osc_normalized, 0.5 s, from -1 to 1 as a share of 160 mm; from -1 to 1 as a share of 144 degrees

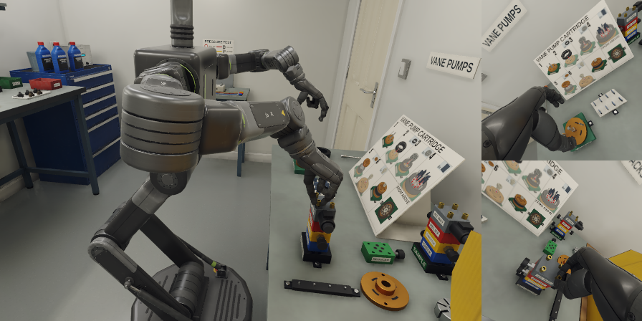R 388 -273 172, -1 0 -100, 100 -3 -1, 0, tips 16 39 124, 16 59 125, 7 45 62, -10 43 56, -22 42 51. L 413 189 247, 0 0 -100, -100 2 0, 72, tips 15 -3 125, 23 -90 126, 6 -91 126, -10 -40 66, -22 -39 59. Base. Camera 245 -865 530, -7 91 -41, 99 9 4

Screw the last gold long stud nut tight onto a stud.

[-0.001, 0.009, -0.001, 0.000, -0.005, -0.409, 1.00, 0.000, 0.000, 0.000, 0.000, 0.000, 0.000, 0.000, 0.000, 0.000, 0.000, 0.000, 0.000, 0.000, 0.000, 0.000, 0.003, 0.004, -0.002, 0.000, 0.000, 0.000, -0.51, 0.000, 0.000, 0.000, 0.000, 0.000, 0.000, 0.000, 0.000, 0.000, 0.000, 0.000, 0.000, 0.000, 0.000, 0.000, 0.000, 0.000, 0.000]
